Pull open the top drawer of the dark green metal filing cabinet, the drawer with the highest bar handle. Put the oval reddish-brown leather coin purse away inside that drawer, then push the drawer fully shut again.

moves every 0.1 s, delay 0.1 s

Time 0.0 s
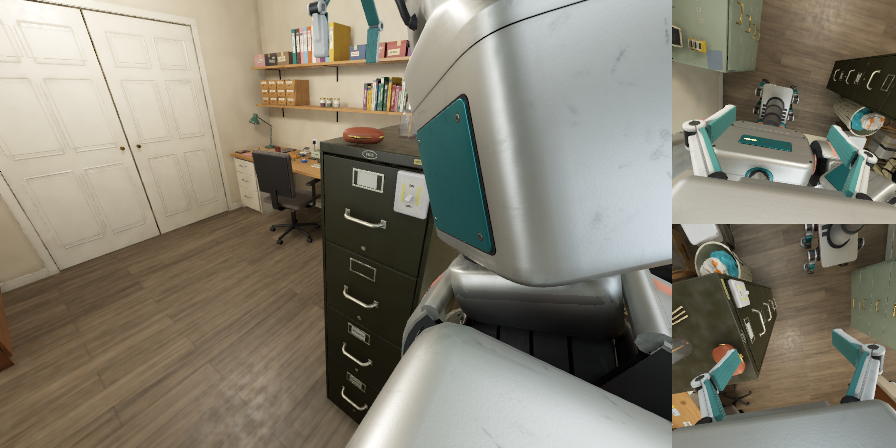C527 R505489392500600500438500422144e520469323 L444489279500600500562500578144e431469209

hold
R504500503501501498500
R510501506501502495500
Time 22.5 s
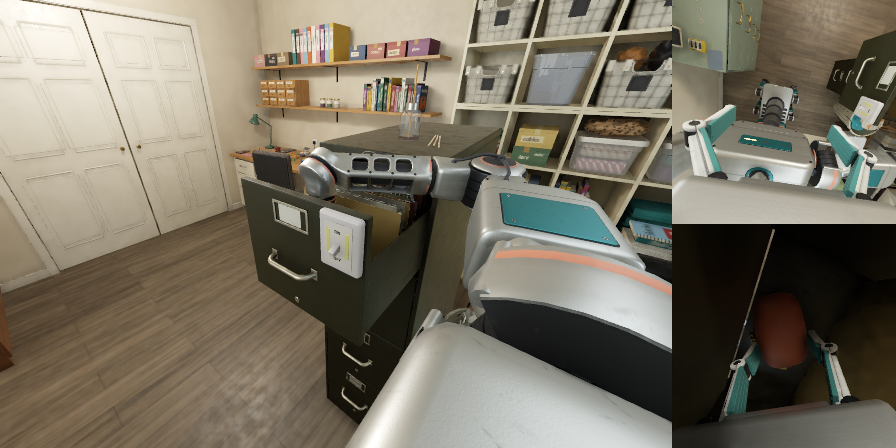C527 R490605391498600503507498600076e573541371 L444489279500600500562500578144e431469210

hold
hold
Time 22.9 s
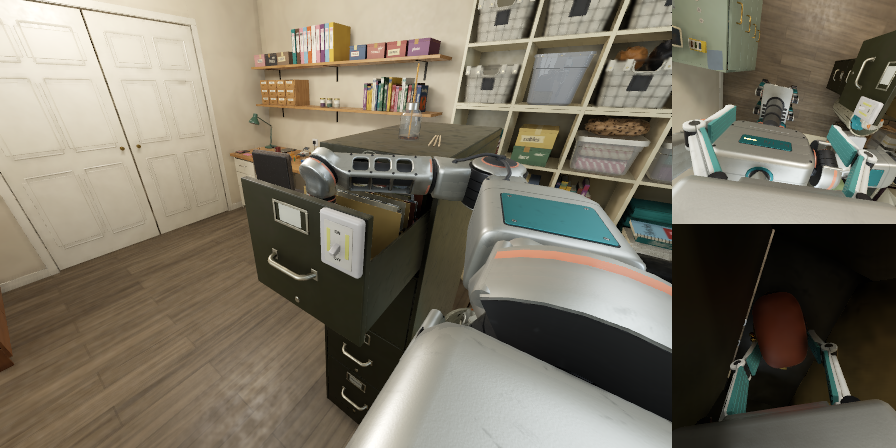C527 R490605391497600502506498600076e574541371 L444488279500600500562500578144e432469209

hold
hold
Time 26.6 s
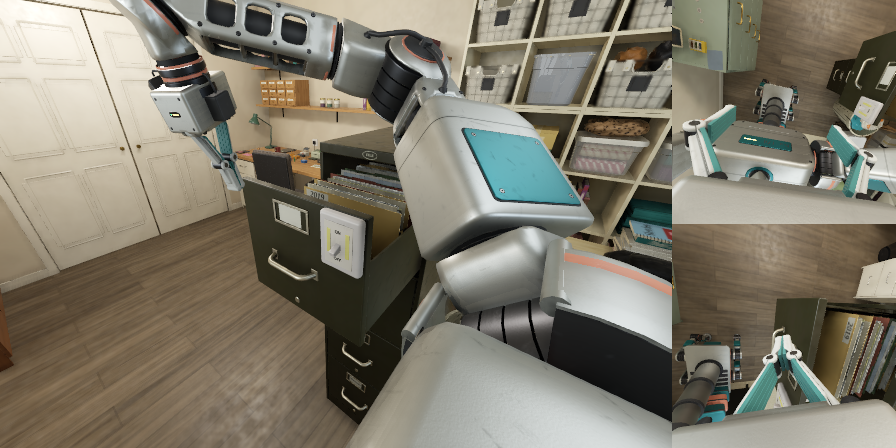C527 R450542372511595529531469590000e525498359 L444488279500600500562500578144e432469210

R518523522
R520512524
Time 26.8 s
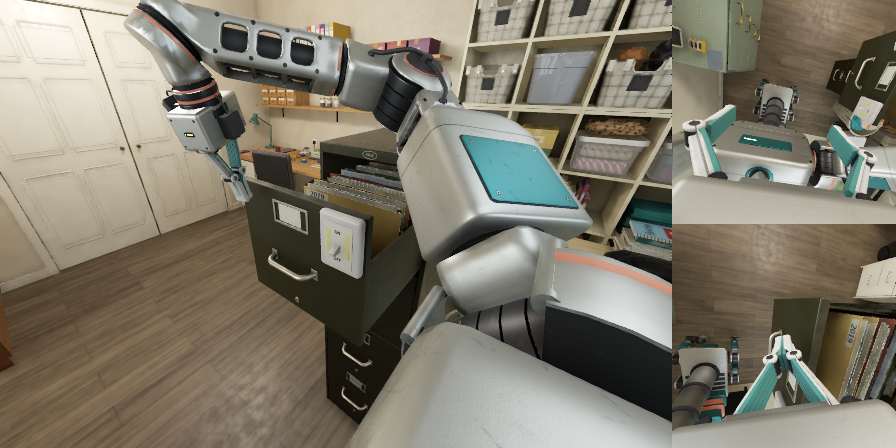C527 R453548375511595529531469590000e527502362 L444488279500600500562500578144e432469209

R522505527501501500500
R526502533502501498500
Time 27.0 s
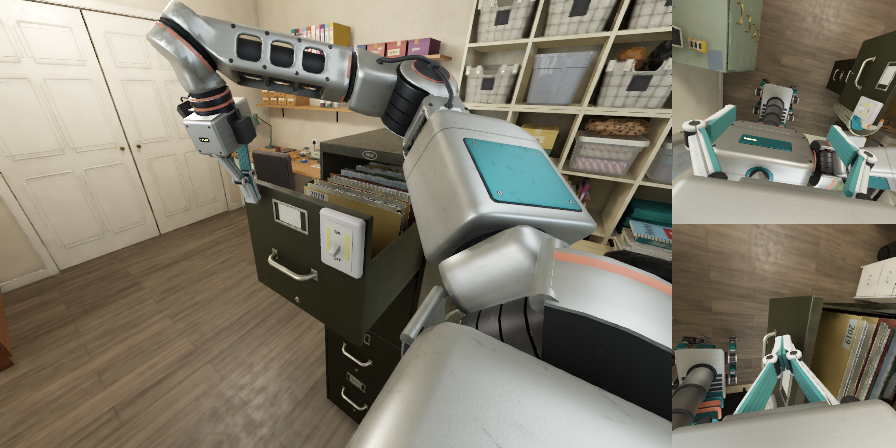C527 R456549379510595529531469590000e531504364 L444488279500600500562500578144e432469210

R532501541504501497500
R540501550505501496500
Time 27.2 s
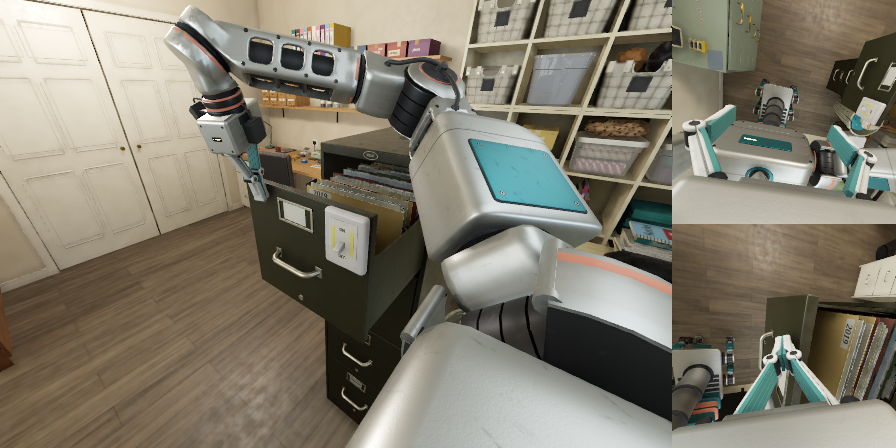C527 R460550384511595530531468589000e535505365 L444488279500600500562500578144e433469210

R544500555505501496500
R544500556506501495500
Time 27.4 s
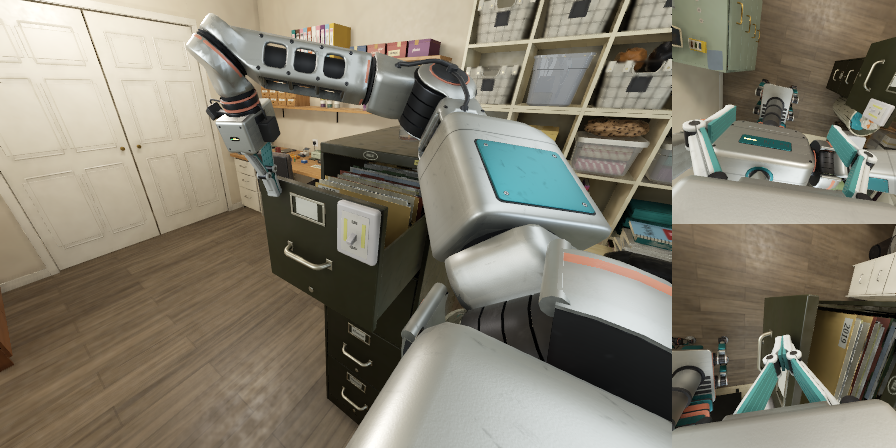C527 R466550392513594533531465588000e539505365 L444488279500600500562500578144e432469210

R543500554506501495500
R543500554506501495500
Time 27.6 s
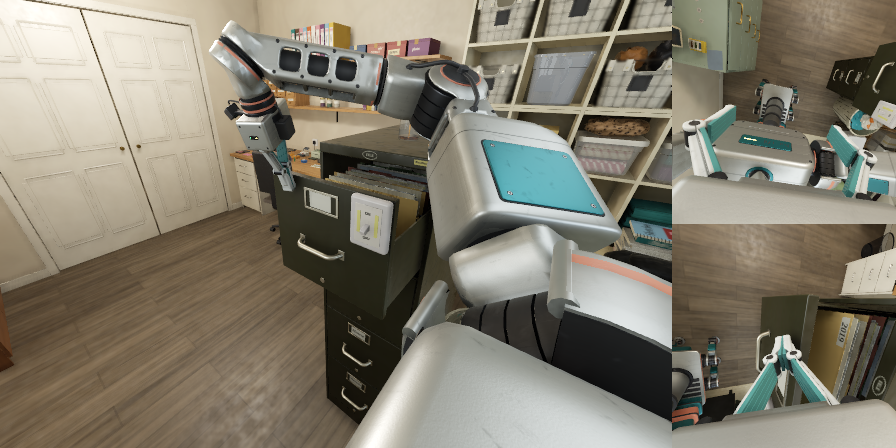C527 R473550400516592535530462587000e543506365 L444488279500600500562500578144e432469210

R543500554506501496500
R544500555506501496500
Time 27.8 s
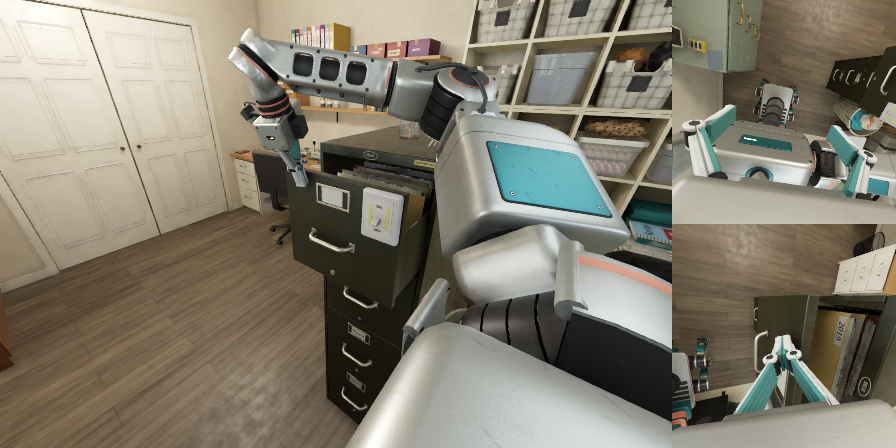C527 R479550408518591537530459586000e548506366 L444488279500600500562500578144e432469210

R544499555506501496500e520511503
R541499552506500495500
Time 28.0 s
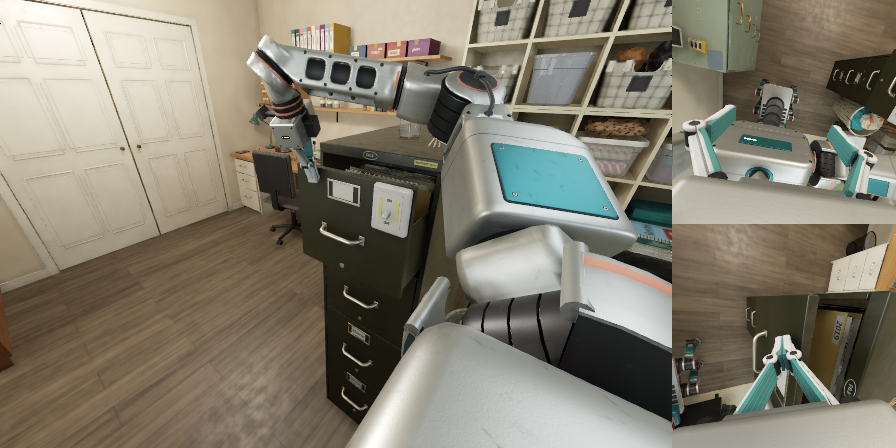C527 R486550417520589540529456585000e551508366 L444488279500600500562500578144e432469210

R538499547505500496500
R530499538504500497500
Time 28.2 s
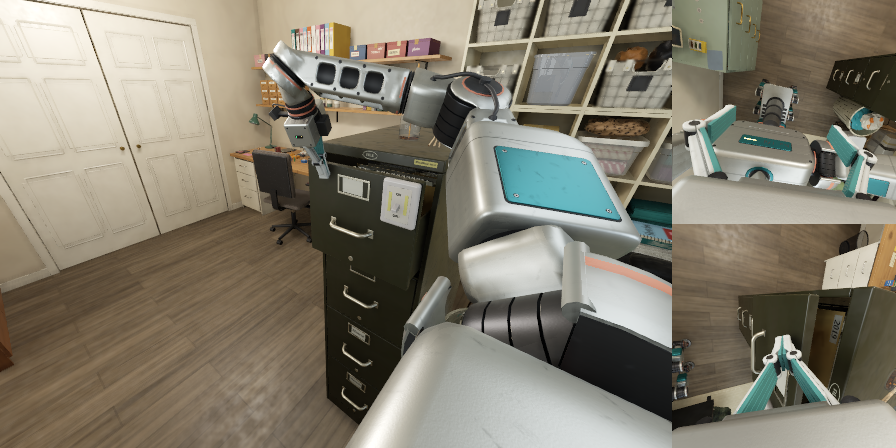C527 R492550425522588542528453583000e554509367 L444488279500600500562500578144e432469210

R524499530
R517499522
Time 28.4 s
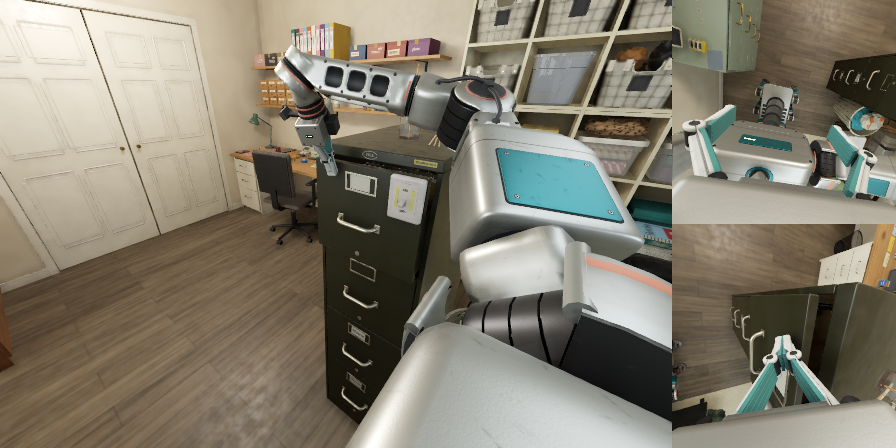C527 R497550431523587544528451583000e556511367 L444488279500600500562500578144e432469210

R514499517
R511499514
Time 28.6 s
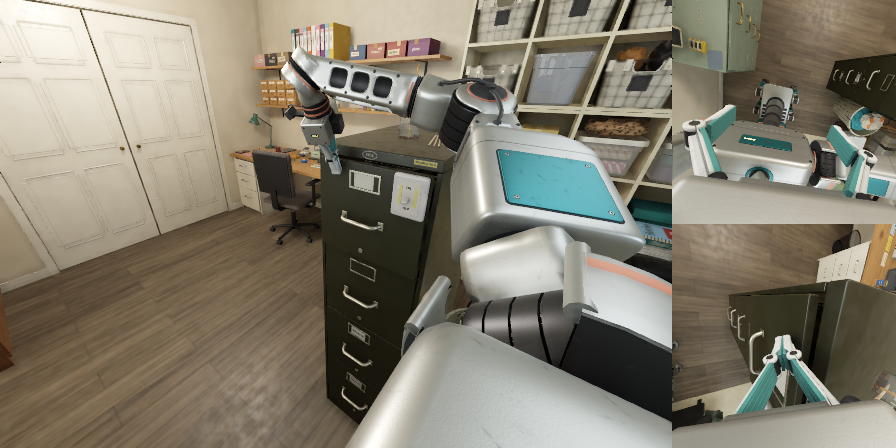C527 R500550434523587544528451582000e557512367 L444488279500600500562500578144e432469210

R509499512
R507499509
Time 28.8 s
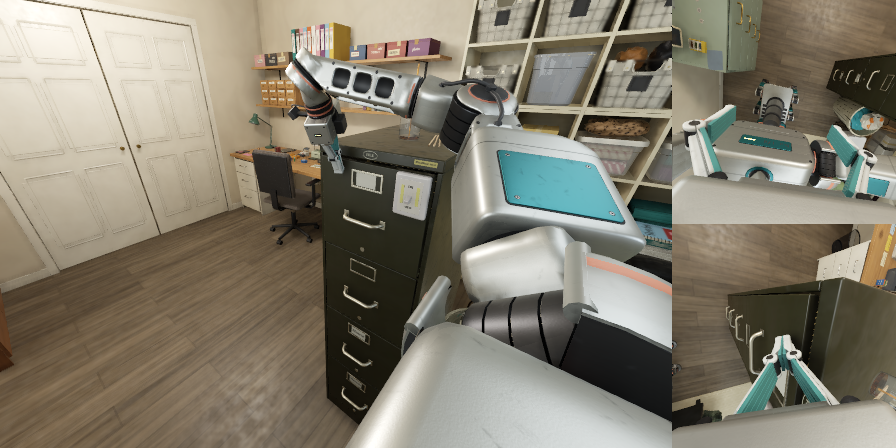C527 R501550436524587544528451582000e558512367 L444488279500600500562500578144e432469210

hold
hold
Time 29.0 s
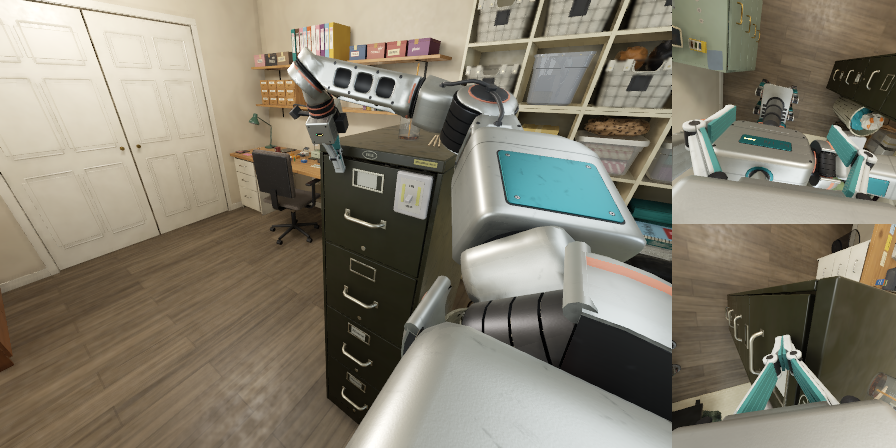C527 R502550437523587544528451582000e558512367 L444488279500600500562500578144e432469210

hold
hold
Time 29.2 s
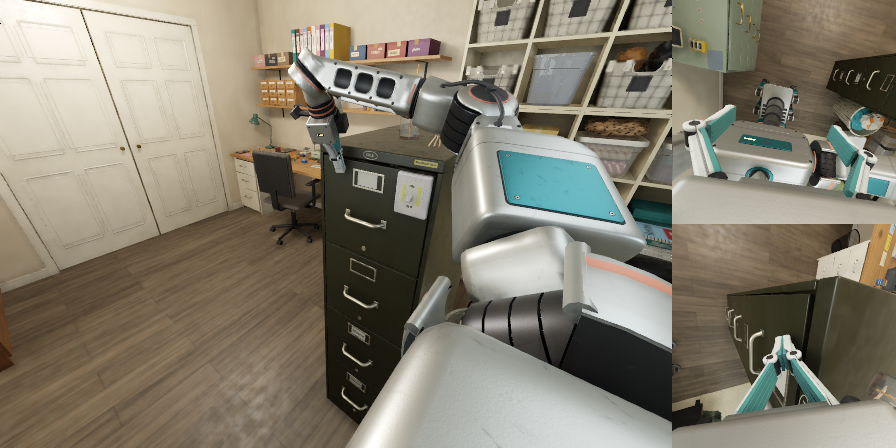C527 R502550437524587544528451582000e558512367 L444488279500600500562500578144e432469210

hold
R499498499
R495495494501500499517
R487490484
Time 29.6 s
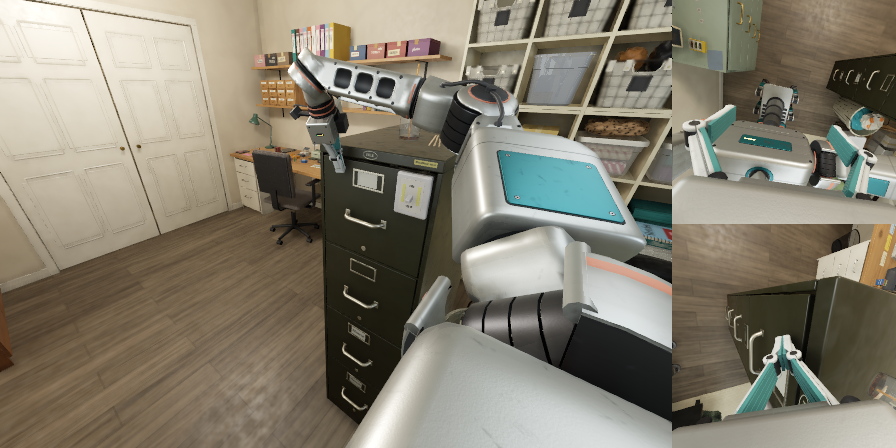C527 R502550437524587544528450582000e558512367 L444488279500600500562500578144e432469210

R479484473500500500533
R474477468
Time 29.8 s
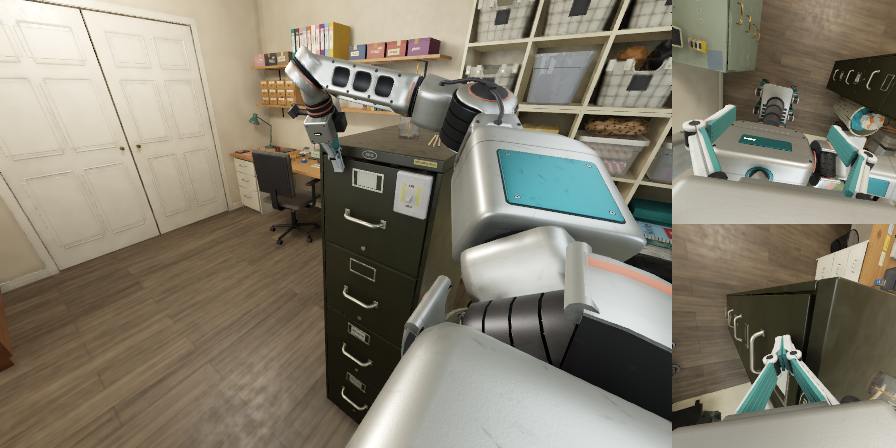C527 R500549435524586545528450582000e557511367 L444488279500600500562500578144e432469209

R475473469500500500532
R481476476
